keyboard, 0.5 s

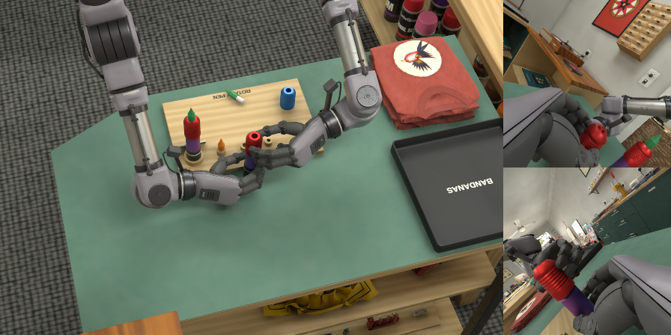R 35 1462 978, 61 23 76, 78 0 -62, 23, tips 15 28 124, 22 66 125, 5 65 124, -12 43 55, -28 40 51. L 48 1396 982, -95 24 17, 18 1 98, 26, tips 14 -29 124, 23 -70 125, 5 -70 125, -11 -40 59, -27 -38 54. Base. Camera 2321, 2 83 55, 100 -3 0

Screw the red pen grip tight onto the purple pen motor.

R> x15 L> a2 s1 e8 z4 thumb -1 15 4 index 1 -9 2 middle 0 -9 2 ring 0 0 2 little 0 0 1
